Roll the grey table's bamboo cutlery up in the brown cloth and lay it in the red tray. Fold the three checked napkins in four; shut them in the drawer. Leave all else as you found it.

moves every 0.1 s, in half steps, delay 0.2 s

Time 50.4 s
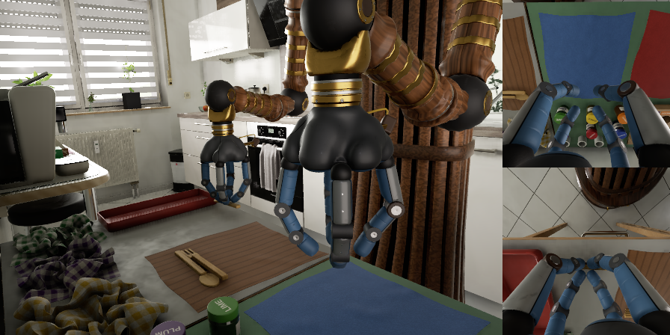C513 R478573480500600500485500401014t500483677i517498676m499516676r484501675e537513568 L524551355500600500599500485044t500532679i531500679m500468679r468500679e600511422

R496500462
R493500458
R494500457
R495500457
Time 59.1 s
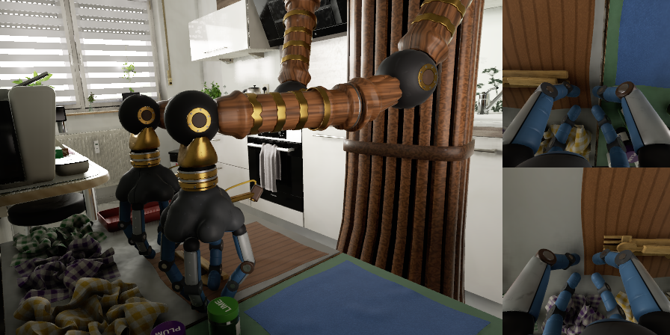C513 R442580424500600500485500401040t500470679i530500679m499529679r470500679e526509489 L477580376500600500599500486039t500530679i530500679m500471679r471500679e573499420

hold
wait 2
R500504504 L501502503
R500506504 L501506503
R501506503 L501506503
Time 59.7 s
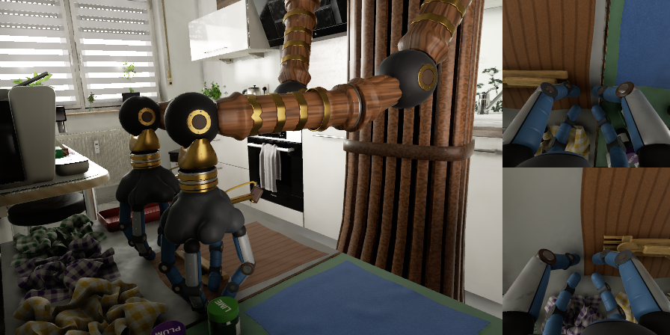C513 R442581423500600500485500401040t500470679i530500679m499529679r470500679e526509489 L477581376500600500599500486039t500530679i530500679m500471679r471500679e573499420

R501508503 L501508503
Lt500500499m500499500
R499508504 L501506503
Rm501501500
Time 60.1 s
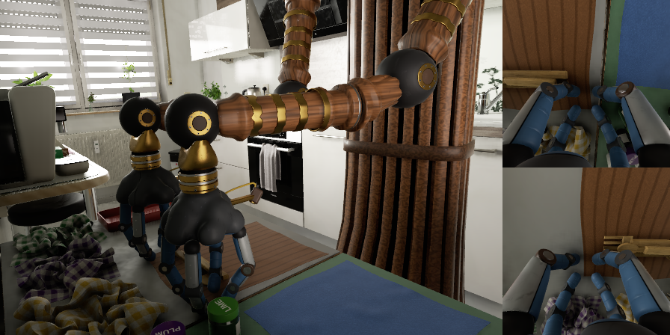C513 R442581424500600500485500401040t500470679i529500678m499529679r470500679e526509489 L477581376500600500599500486039t500530679i530500679m500471679r471500679e572498420

L501506503
Lm500498501r499500500
Ri501500501
Lt500500501
Li501499501
Rt500502500i499500501m500498500r501500500 Lt500498500i499499501m500500501r501500500
R501506503t500505498i494500497m500493497r507500497 L500506504t500497498i496500498m500504498r505500498
